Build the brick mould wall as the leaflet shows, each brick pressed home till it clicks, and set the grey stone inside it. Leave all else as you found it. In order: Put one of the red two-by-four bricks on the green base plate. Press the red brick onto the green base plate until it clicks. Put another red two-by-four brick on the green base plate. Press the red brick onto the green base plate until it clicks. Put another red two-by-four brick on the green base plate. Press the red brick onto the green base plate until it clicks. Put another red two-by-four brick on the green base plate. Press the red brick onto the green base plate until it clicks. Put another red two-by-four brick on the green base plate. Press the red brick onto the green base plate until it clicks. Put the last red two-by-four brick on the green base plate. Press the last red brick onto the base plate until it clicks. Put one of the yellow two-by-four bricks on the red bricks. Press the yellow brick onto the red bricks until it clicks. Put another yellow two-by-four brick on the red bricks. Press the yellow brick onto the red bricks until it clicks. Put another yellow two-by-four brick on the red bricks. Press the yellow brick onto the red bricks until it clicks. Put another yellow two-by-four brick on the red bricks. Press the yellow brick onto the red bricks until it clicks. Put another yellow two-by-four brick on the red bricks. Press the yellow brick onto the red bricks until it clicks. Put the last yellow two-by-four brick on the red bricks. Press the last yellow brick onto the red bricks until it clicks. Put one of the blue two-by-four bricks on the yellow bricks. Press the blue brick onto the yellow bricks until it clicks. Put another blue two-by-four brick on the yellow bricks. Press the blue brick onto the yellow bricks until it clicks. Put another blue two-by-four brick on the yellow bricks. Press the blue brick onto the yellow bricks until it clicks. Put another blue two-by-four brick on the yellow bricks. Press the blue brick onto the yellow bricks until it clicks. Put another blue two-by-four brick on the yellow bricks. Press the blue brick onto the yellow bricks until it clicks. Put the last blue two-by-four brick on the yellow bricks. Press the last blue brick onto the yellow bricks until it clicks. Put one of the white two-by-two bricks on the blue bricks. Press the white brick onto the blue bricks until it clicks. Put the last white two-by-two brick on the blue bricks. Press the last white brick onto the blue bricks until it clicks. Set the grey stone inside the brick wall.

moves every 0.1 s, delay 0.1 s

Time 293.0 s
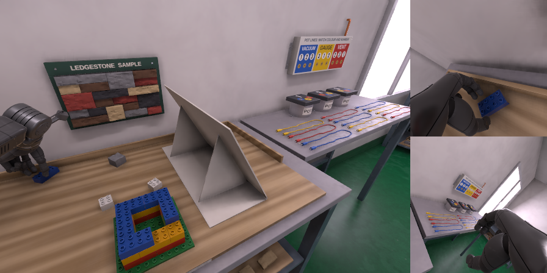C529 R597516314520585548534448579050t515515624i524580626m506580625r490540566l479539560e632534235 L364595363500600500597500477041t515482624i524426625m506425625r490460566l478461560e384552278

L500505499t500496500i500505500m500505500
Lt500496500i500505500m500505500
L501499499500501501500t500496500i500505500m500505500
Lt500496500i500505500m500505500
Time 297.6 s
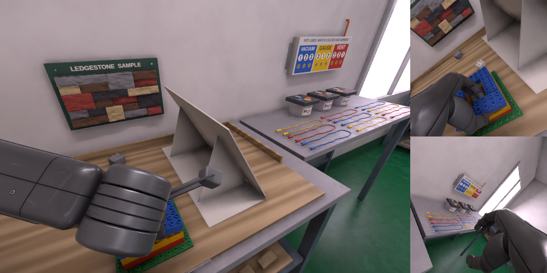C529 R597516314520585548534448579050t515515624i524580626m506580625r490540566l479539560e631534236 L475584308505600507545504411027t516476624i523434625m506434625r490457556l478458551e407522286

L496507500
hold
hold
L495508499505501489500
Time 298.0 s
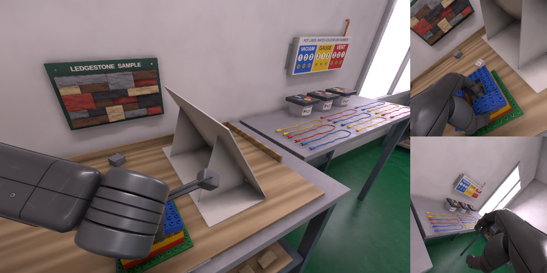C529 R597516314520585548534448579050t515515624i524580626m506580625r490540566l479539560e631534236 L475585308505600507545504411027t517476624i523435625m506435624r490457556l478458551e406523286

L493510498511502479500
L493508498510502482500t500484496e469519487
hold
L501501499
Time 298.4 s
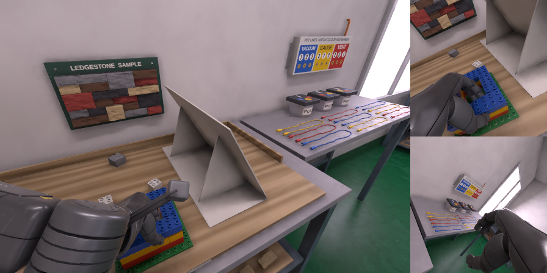C529 R597516314520585548533448579050t515515624i524580626m506580625r490540566l479539560e632534235 L474588308525595517544505410027t516476624i523434625m506434625r490457556l478458551e396530282

L501501499500500500500
hold
hold
hold
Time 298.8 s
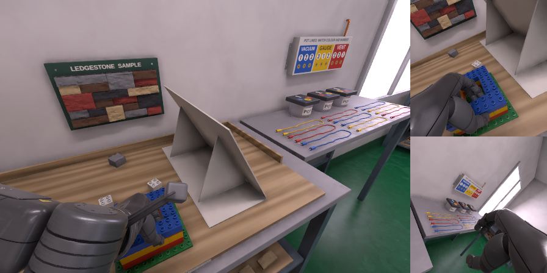C529 R597516314520585548534448579050t515515624i524580626m506580625r490540566l479539560e631534235 L474588308526595518544505410027t516476624i523434625m506434625r490457556l478458551e395530282

hold
L499499500499500500500
L499498500498500500500t499484496
hold
L500500501
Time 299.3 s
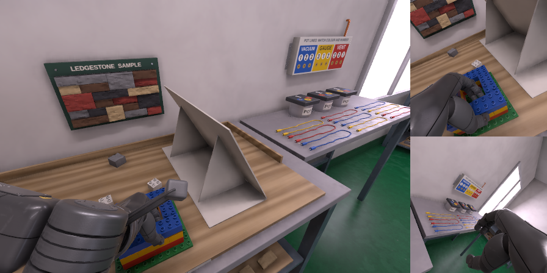C529 R597516314520585548534448579050t515515624i524580626m506580625r490540566l479539560e631534235 L474588308526595516544503410027t516476624i523434625m506434625r490457556l478458551e395530282

L499500501
hold
L498500499
L498500499
hold
L499501499
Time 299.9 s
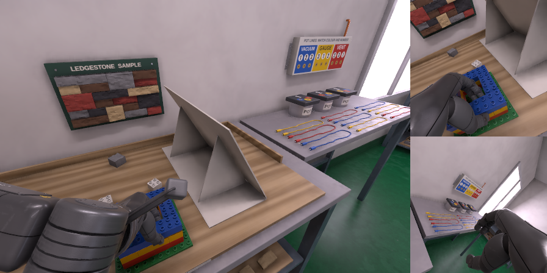C529 R597516314520585548534448579050t515515624i524580626m506580625r490540566l479539560e631534235 L474588308526595516544503410027t516476624i523434625m506434625r490457556l478458551e395530282

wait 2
L499499499500500501500
L499498500499500501500
L500499500
L500500500
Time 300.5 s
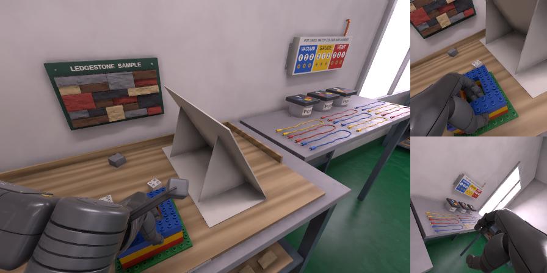C529 R597516314520585548534448579050t515515624i524580626m506580625r490540566l479539560e631534235 L474588308525596515544503410027t516476624i523434625m506434625r490457556l478458551e395530282

L500500500
L499500501
L498500500
L498500499
hold
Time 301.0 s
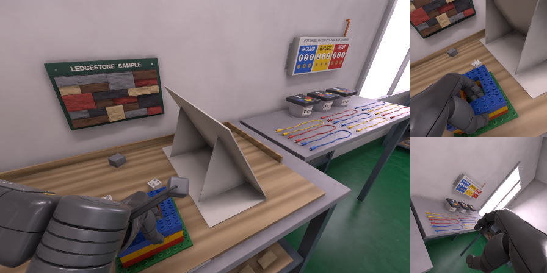C529 R597516314520585548534448579050t515515624i524580626m506580625r490540566l479539560e631534235 L474588309525596515544503410027t516476624i523434625m506434625r490457556l478458551e395530282

L499501499
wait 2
Lt499492498i499504499m500503499
L499500499t500501500i500501500m500501500
Li500499500m500499500
L499498499t500501500i500498500m500498500
L500490498t500502500i500498500m500498500
L500481499499500501500t500503500i500497500m500497500
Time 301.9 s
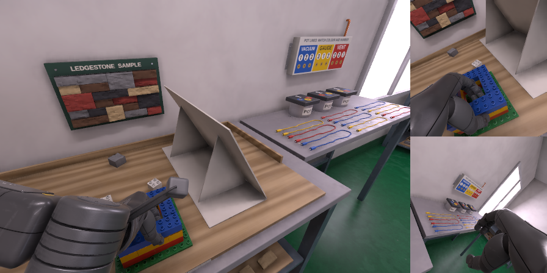C529 R597516314520585548534448579050t515515624i524580626m506580625r490540566l479539560e631534235 L474588309525596515544503410030t516478624i523433625m506433625r490457556l478458551e395530282

L503477500491500508500t500508500i500491500m500491500r500500503l501502502
L508479498483501515500i500490500m500490500r500501504l501502503
L520487490482502516500t499505500r500502507l501502506e542474514
L527497484486502512500e545479515
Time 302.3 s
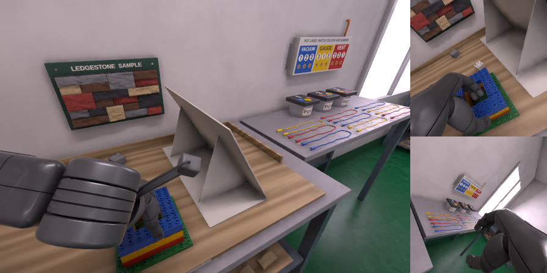C529 R597516314520585548534448579050t515515624i524580626m506580625r490540566l479539560e632534235 L475581308515599504544497410045t516484624i523424626m506424625r490458558l479460553e401524283

L520509487493501506500r500500504l500501503
L507516494r500500502l500500502
L499522498r500500502l500500502
L497524498499500499500m501499501
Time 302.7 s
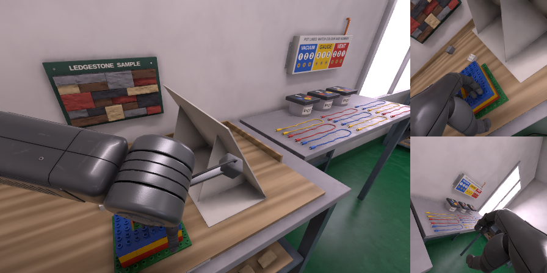C529 R597516314520586548534448579050t515515624i524580626m506580625r490540566l479539560e631534235 L482581303504600491543491410050t515486624i523421625m506421625r490459564l479461557e412519287

L498522497i500498500r500500502
Li501496501m501497503
L498520497i501495501m501497504
Lm501497504
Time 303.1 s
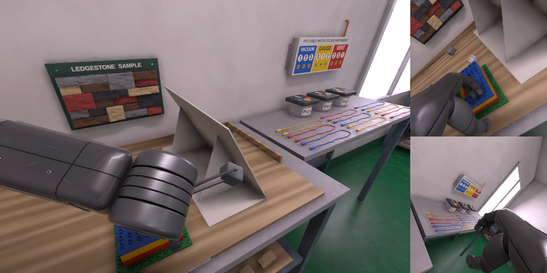C529 R597516314520585548534448578050t515515624i524580626m506580625r490540566l479539560e631534236 L482584305503600496543495410048t515486624i524423624m506422623r490459566l479461559e414520289

Lm501496504
L498509498i500494501m500495505
L498490498i500493501
L495481505495503499500i500494501m500495505
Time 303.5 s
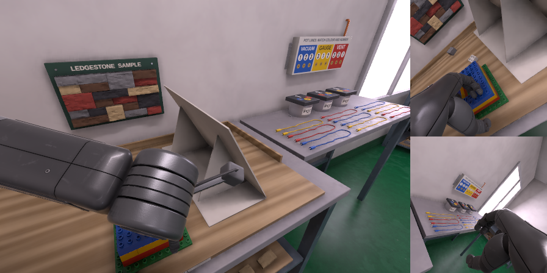C529 R597516314520585548534448579050t515515624i524580626m506580625r490540566l479539560e631534236 L482583304503600495543494410050t515486624i524421625m507421625r490459566l479461559e414519288

L491483518498508499500i500498500
L486493529500514499500i500502500m500502499e474511493
L482498538501521499500i500504500m500504497e468519492
L481499542502526500500e466521490
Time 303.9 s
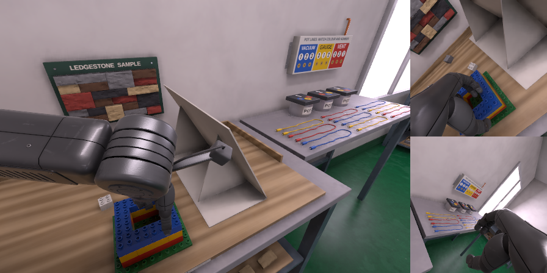C529 R597516314520585548534448579050t515515624i524580626m506580625r490540566l479539560e631534235 L478578312502600492530491405053t515486624i524418626m507419627r490459566l479461559e407521285

L481500543502528500500e469523490
L482500541503529500500e472523490
L481499540504529499500e475523490
L481499539504529499500e479521491
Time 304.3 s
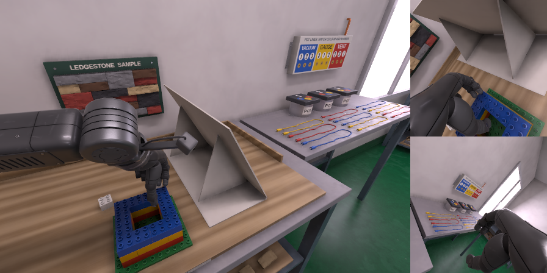C529 R597516314520585548534448579050t515515624i524580626m506580625r490540566l479539560e631534235 L471579329499600493492493401050t515486624i524421626m507421625r490459566l479461559e395530282

L481500539503529499500
L481503541503529499500
L481507542503527499500
L483513535503523499500
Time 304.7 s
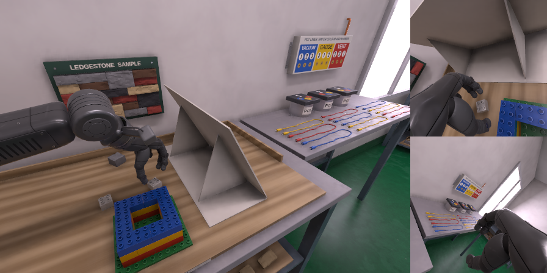C529 R597516314520585548534448579050t515515624i524580626m506580625r490540566l479539560e631534235 L464579345499600497453497412050t515486624i524421626m507421625r490459566l479461559e389538280

L489519522503518499500
L495518509502511499500
L498510502
hold
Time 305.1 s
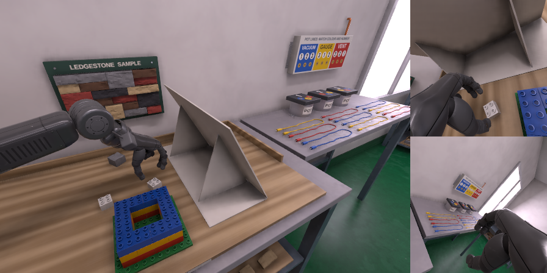C530 R597516313520585548534448579050t515515624i524580626m506580625r490540566l479539560e632534235 L460586354500600500435500424050t515486624i524421626m507421625r490459566l479461559e389545281

hold
L500499499500501500500
hold
hold
L500511499t500498500i500503500m500503500e499501499
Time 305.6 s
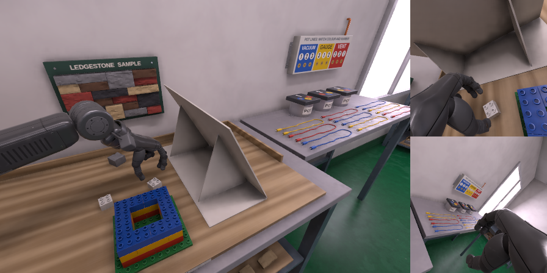C529 R597516313520585548534448579050t515515624i524580626m506580625r490540566l479539560e631534235 L460586354500600500435500424050t515486624i524421626m507421625r490459566l479461559e389546282

L500522499t500495500i500505500m500505500
L499527499i500506500m500505500
L499523499t500496500i500506500m500505500
L499514499501500500500t500496500i500506500m500505500
